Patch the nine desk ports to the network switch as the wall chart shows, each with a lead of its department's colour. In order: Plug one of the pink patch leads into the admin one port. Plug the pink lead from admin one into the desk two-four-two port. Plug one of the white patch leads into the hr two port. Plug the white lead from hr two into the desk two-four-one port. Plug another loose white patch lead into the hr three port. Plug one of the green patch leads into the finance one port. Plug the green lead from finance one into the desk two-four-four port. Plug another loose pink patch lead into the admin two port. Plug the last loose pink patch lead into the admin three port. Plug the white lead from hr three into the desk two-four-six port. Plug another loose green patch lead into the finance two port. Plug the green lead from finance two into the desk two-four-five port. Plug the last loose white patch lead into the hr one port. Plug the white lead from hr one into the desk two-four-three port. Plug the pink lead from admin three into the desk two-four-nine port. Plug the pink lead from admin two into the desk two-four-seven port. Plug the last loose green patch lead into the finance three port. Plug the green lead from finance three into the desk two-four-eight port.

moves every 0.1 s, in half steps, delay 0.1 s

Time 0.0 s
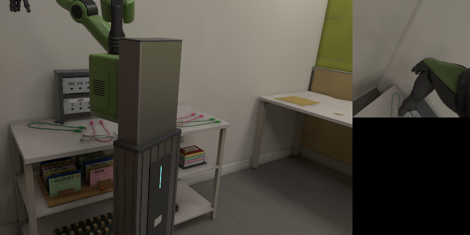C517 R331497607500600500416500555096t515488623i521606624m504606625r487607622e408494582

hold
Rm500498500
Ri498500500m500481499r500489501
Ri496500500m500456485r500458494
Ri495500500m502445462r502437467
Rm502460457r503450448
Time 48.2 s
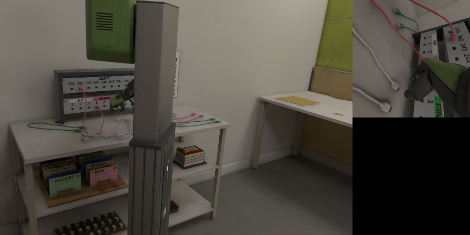C517 R425634695497577564401504491017t516525625i515569626m506543574r490540566e484544629

hold
R500500500500500500500
R500500500
hold
hold
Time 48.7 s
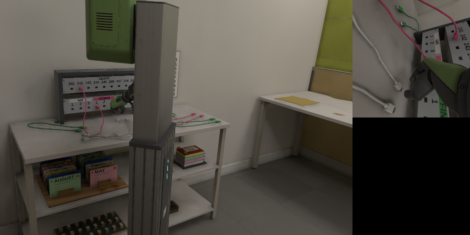C517 R425636695496576564400503491017t516525625i515569626m506543574r490540566e483546627

R501510503502502501500
R500524504504502501500
R499532504505500504500
R499534504507500505500t500501500i500499500
R500530504506502502500
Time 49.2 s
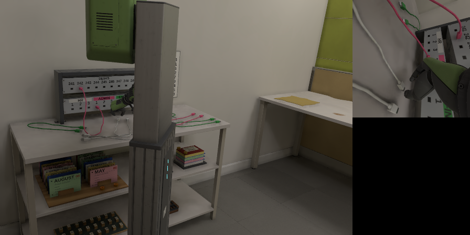C517 R425641696495574567400501492017t516525625i515569626m506543574r490540566e477553624

R501526503506502502500t500502499i500497499
R499520502t499501500i499499500
R500514500504500501500
R500508500
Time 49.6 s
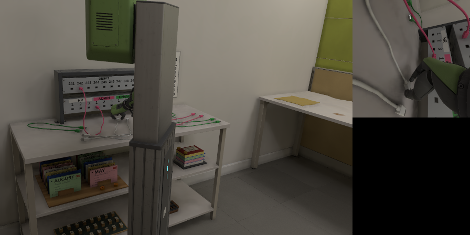C517 R425646696495572569400500493014t515526624i515568626m506543574r490540566e471557621

Ri500499500
hold
hold
Rt500506500i500493500
hold
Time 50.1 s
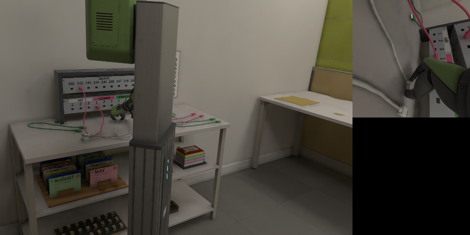C517 R425647696495571570400500493014t515526625i515567626m506543574r490540566e470557621

Rt500506500i501493500
Rt500505500i501493500
Rt500503500
Rt501513496i502485495m500500499r500500499
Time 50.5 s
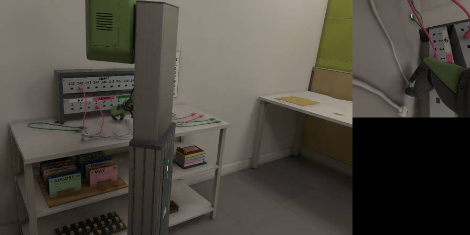C517 R425647696495571570400500493005t515532625i516560627m506543574r490540566e470557621

Rt503527489i505474487m500500497r500500497
Rt505536482i508466480
Ri507467481m500500497r500500497
Rt505536482i508465481m500500497r500500497
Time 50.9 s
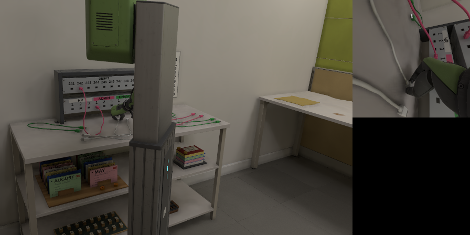C517 R425647696495571570400500493002t515534624i516558626m506543572r490540564e470557621

R501492503m500500497
R503478503496498499500m500500497r500500497
R506460500494494498500
R509446493492488499500i508464480m500500497r500501497
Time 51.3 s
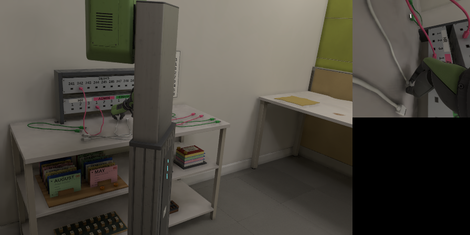C517 R426644697495572569400500492002t515534624i516558626m506544568r490540560e476554623

R517434485489476500500
R528428479486462503500m500500497r500501498
R534430479483456504500
R535438482484460502500
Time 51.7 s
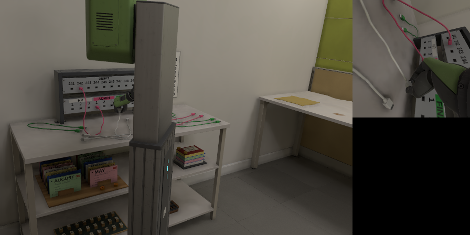C517 R430630693481578560404498472002t515534624i516558626m507544565r490541557e487537632

R529450486486468499500m500501498r500501499
R522460487488476497500
R514472492492484499500
hold
